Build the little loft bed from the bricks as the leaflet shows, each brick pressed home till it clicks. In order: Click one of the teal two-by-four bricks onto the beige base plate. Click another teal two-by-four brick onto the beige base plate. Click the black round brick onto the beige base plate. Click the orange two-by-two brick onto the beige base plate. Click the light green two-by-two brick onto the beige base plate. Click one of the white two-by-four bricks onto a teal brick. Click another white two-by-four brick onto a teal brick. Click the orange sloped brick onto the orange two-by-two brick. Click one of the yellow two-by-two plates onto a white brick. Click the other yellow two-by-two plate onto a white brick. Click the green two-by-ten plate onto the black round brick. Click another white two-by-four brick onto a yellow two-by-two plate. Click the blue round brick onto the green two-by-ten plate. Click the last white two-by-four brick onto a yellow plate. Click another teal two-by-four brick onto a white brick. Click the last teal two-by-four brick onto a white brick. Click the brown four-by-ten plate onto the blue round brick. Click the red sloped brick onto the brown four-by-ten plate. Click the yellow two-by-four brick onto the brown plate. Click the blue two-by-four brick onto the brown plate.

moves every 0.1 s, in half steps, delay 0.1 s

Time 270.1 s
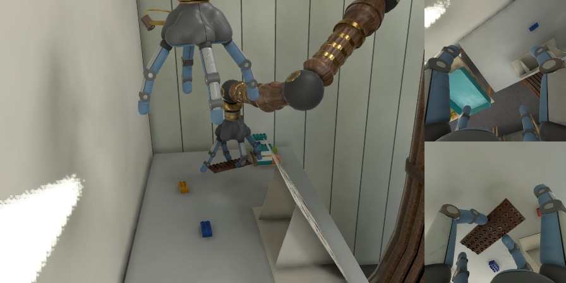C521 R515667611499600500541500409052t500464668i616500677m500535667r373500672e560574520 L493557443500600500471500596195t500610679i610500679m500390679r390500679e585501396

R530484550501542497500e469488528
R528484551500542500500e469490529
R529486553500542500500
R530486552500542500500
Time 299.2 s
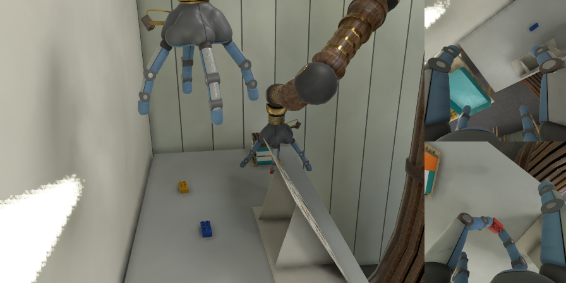C521 R554671608500600500477500403025t500479678i622500674m500523678r373500673e566567510 L493557443500600500471500596195t500610679i610500679m500390679r390500679e585501396

R498474554500536500500i495500502e446486545
R496476554500538500500e447486547
R496478554500538500500
R497478556500536500500
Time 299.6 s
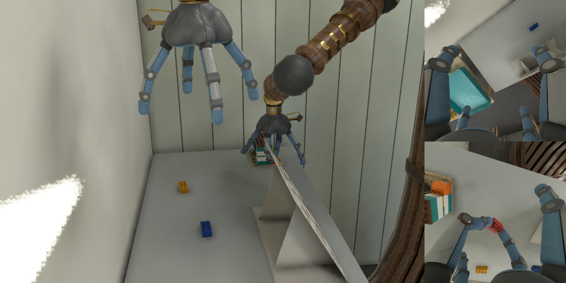C521 R553666619500600500450500413025t500479678i617500676m500523678r373500673e554564520 L493557443500600500471500596195t500610679i610500679m500390679r390500679e585501396

R497478556500536500500
R495480557500536500500
R495482557502536499500
R497484556502538499500
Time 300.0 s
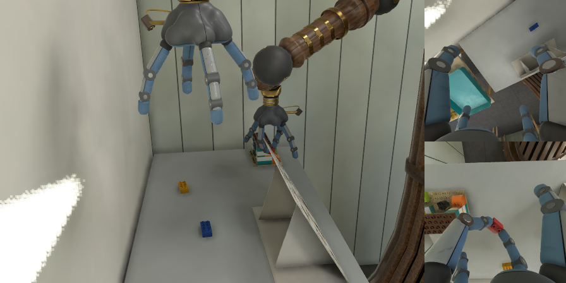C521 R552661632500600500428500431025t500479678i616500677m500523678r373500673e542559533 L493557443500600500471500596195t500610679i610500679m500390679r390500679e585501396

R496486554500538500500e465484558
R496488554500536500500e469486556
R497492552501536502500e471484557
R497494552501538502500e473484556
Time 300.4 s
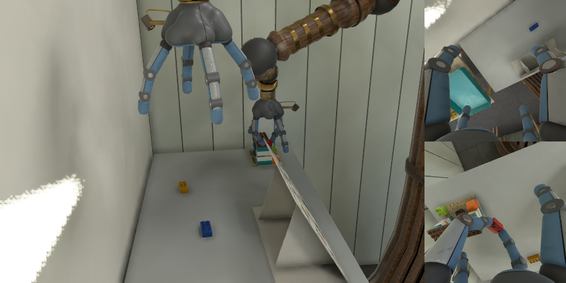C521 R551659644500600500411500454025t500479678i616500677m500523678r373500673e533555546 L493557444500600500471500596195t500610679i610500679m500390679r390500679e585501396

R497498552502538499500e477484555
R498502549502536499500e481488550
R497506541501532502500e486492546
R500508533500526500500e489496538
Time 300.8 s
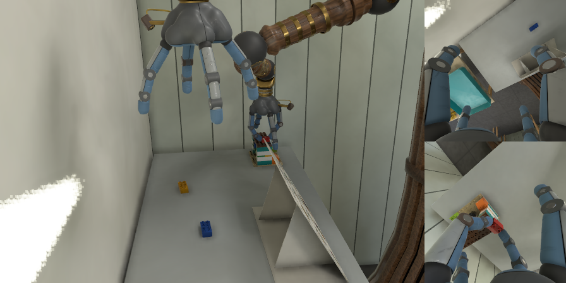C521 R550659655500600501402500481025t500479678i616500677m500523678r373500673e528552559 L493557444500600500471500596195t500610679i610500679m500390679r390500679e585501396

R501508522500518500500
R502506510
R501504502501502502500
R502502499
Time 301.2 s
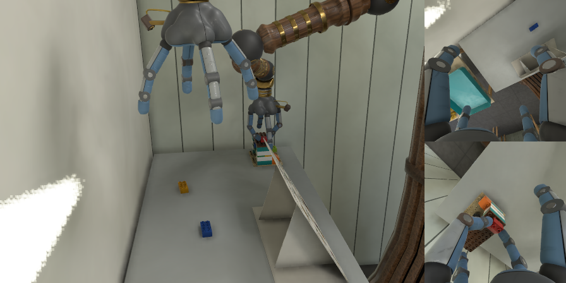C521 R549661659500600500400500492025t500479678i616500677m500523678r373500673e526552566 L493557444500600500471500596195t500610679i610500679m500390679r390500679e585501396

hold
R502500499
hold
R503500501
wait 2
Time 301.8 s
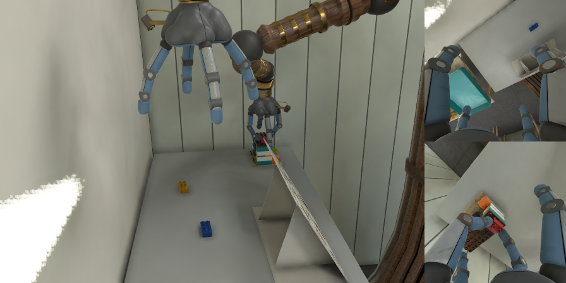C521 R549661659500600500400500492025t500479678i616500677m500523678r373500673e526552566 L493557444500600500471500596195t500610679i610500679m500390679r390500679e585501396

hold
hold
hold
R503498497
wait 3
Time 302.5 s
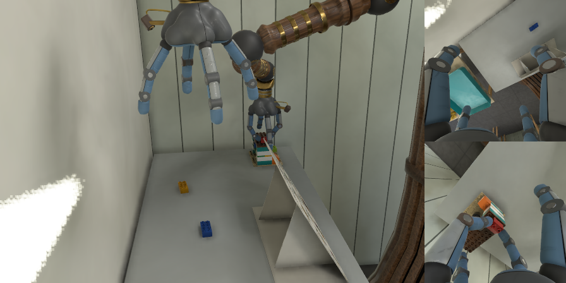C521 R549661659500600500400500492025t500479678i616500677m500523678r373500673e526552566 L493557444500600500471500596195t500610679i610500679m500390679r390500679e585501396

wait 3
R503500501499502498500
R503504501499504498500
R503508501
R503510501
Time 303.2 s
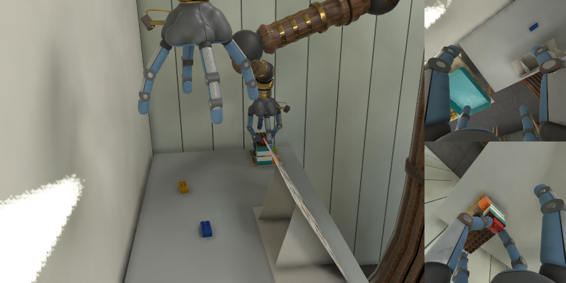C521 R549662659501600500400501494025t500479678i616500677m500523678r373500673e526552566 L493557444500600500471500596195t500610679i610500679m500390679r390500679e585501396

R503508501
R502504499
R502502499
R502502499
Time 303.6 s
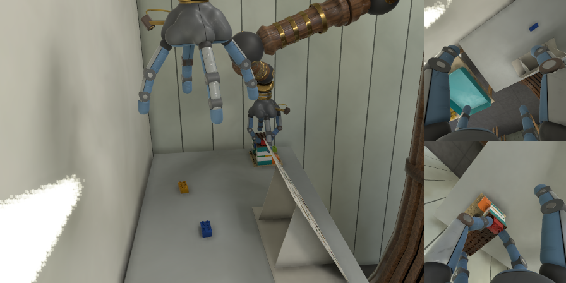C521 R550664659501600500400501494025t500479678i616500677m500523678r373500673e526553567 L493557444500600500471500596195t500610679i610500679m500390679r390500679e585501396

hold
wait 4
R502506499
R502512499
R503518501
